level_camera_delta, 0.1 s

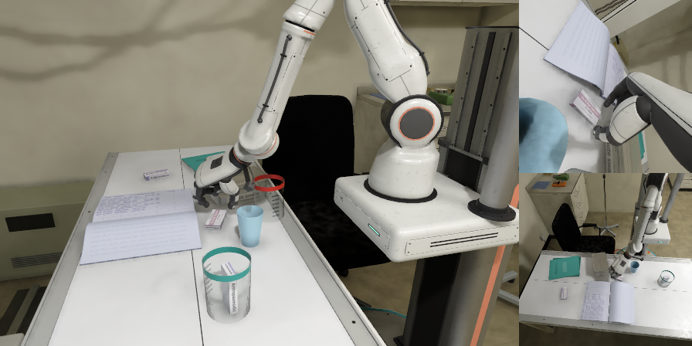R -125 494 989, 4 89 45, -99 -1 10, 34, tips 21 28 176, 21 105 178, 9 62 105, -14 57 94, -30 55 84. Camera 540, 0 37 93, 100 0 0

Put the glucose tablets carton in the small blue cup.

R500518499500500500499t500500500i500499500m500500500r500500500l500500499
